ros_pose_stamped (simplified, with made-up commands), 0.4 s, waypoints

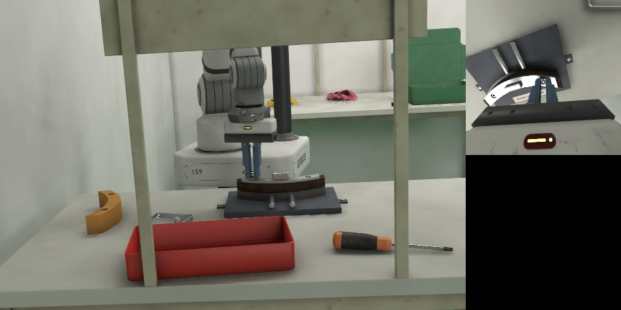R 420 189 926, -1 -1 -100, 1 -100 1, 9. Camera 1737 568 1255, -93 -30 -21, -29 95 -6
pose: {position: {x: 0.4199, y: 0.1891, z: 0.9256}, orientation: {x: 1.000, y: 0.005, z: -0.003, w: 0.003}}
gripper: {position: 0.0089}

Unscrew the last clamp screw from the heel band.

pose: {position: {x: 0.4198, y: 0.1889, z: 0.9252}, orientation: {x: 1.000, y: 0.020, z: -0.004, w: 0.002}}
gripper: {position: 0.0239}
